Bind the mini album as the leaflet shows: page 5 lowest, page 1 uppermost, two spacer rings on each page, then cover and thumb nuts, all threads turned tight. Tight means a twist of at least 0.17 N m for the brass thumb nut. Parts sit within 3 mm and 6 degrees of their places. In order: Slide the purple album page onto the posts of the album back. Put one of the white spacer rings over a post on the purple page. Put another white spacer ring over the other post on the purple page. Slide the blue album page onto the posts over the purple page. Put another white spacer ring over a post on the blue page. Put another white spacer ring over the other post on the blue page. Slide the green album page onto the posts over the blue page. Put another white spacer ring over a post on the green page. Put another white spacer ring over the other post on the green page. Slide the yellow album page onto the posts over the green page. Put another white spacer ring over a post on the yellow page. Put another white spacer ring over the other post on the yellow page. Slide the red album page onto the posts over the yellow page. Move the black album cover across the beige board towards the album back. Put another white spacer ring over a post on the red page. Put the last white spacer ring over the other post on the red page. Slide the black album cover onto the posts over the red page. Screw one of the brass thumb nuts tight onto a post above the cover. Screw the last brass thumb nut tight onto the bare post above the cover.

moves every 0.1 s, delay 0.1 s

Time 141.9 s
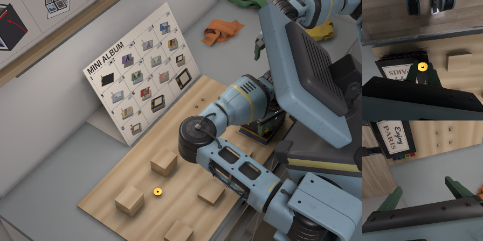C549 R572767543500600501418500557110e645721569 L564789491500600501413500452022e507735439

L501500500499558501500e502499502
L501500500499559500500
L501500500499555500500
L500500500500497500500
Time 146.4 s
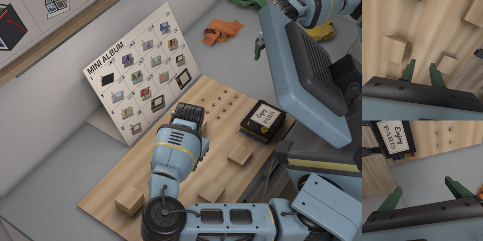C549 R572767543500600500418500557110e645721569 L498782450500600501595500470037e487729374

L470500482500457500500
L470502482500457501500
L472505483500458501500
R500500500 L476513486500465500500e502505488
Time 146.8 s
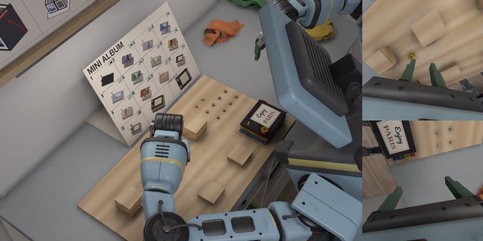C549 R572767543500600501418500557110e645721569 L487782443500600500596500527037e488730367

L482519490500473500500e502504489
L489518494500484501500
L496515498500494501500
L499511499500498500500
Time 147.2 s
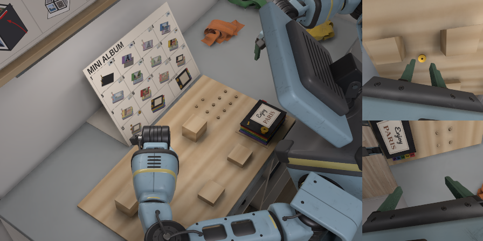C549 R572767543500600501418500557110e645720569 L480790439500600500582500558037e489732363

L500505500
hold
hold
hold
L499507500
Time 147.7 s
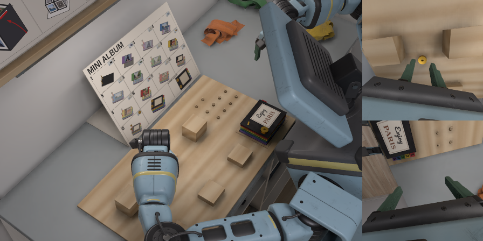C549 R573767543500600501418500557110e645721569 L480792439500600500581500559037e489733363

L498514500500501500500
L499516500
L500513501
L500509501
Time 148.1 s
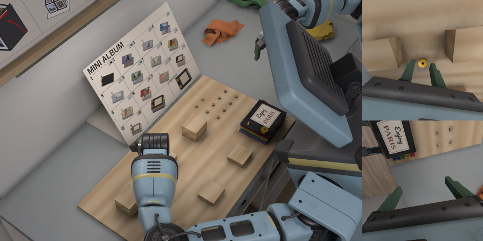C549 R572767543500600501418500557110e645721569 L479796439500600500581500558037e489736363

L500504500
L500502500
L501501500500500500480
hold
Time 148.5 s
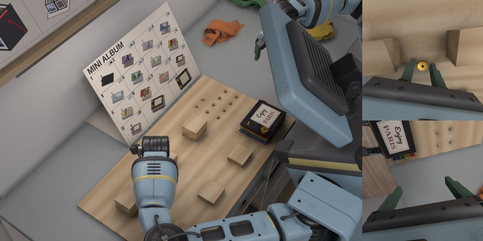C549 R572767543500600501418500557110e645721569 L479799439500600500581500558037e489737363

hold
hold
hold
hold
L500491500
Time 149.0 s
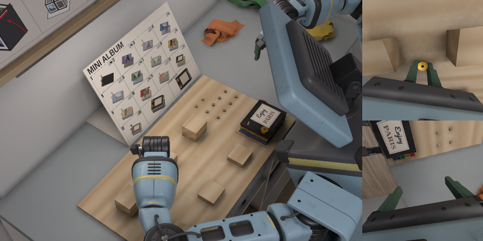C549 R572767543500600501418500557110e645721569 L479799439500600500581500558023e489737363

L501479501500499500500
L505465504500497500500
L512455510500494500500e499479507
L523458520500488500500e497478519
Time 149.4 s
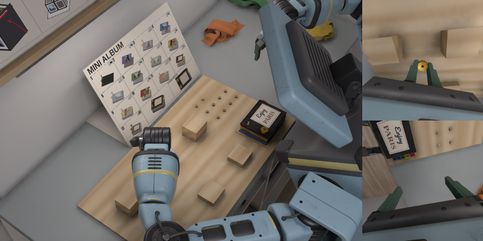C549 R572767543500600501418500557110e645721569 L481788440500600500579500561023e489734363

Re500501500 L534469528500482500500e497482528
L542483533500479500500e497487535
L545494535501477500500e499489541
L546499537501477500500
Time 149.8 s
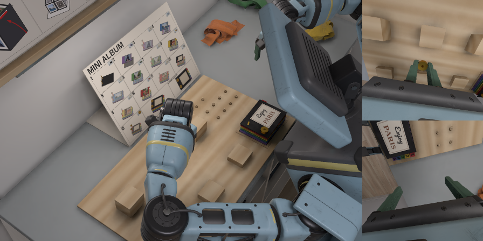C549 R572767543500600501418500557110e645721569 L497776453500600500560500580023e488726375

L547500537501477500500
L546500537501476500500
L546501537501476500500e511491551
L546500537501476500500e515490551
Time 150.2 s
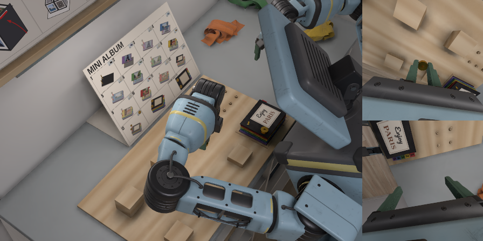C549 R572767543500600501418500557110e645722569 L517776470500600500528500596023e489722396

L546500536501476500500e518492549
L546501536501476500500e522494549
L545500536501477500500e526492547
L541502533501480500500
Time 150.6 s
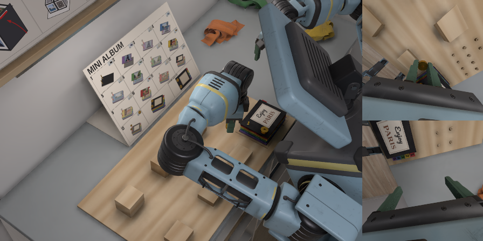C549 R572767543500600501418500557110e645721569 L537776487500600499492501600023e496718419

L534503527501483500500
L523503518501488500500
L513503510501493500500
L506503505501496500500
